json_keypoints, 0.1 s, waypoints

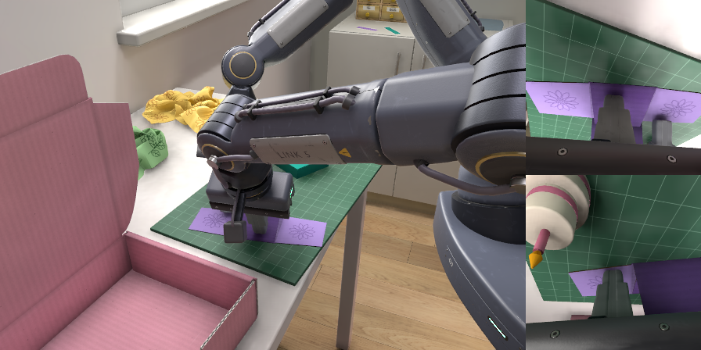R 532 -176 802, 19 46 -86, -93 38 0, 0. L 487 -111 805, -16 -41 -90, 93 -37 0, 0. Base. Camera 553 465 1236, -11 -85 -51, -99 14 -2
{"right": {"points": [508.6, -232.2, 906.1, 541.1, -180.2, 802.4, 522.6, -172.6, 802.4]}, "left": {"points": [506.1, -62.6, 912.4, 496.0, -115.2, 804.6, 477.5, -107.7, 804.5]}, "base": [0.0, 0.0, 0.000]}

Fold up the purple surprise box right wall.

{"right": {"points": [509.7, -232.2, 899.3, 541.2, -179.9, 795.5, 522.6, -172.7, 795.5]}, "left": {"points": [515.1, -55.8, 920.2, 505.7, -106.3, 811.3, 487.1, -98.8, 811.3]}, "base": [0.6, 0.6, 0.000]}
